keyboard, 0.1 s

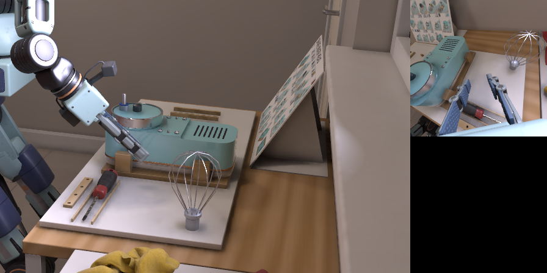R -115 508 1258, 64 72 27, 39 0 -92, 48. Base. Camera 1366, 2 35 93, 100 -6 0

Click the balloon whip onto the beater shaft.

> d1 f9 s19 i1 e4 l4
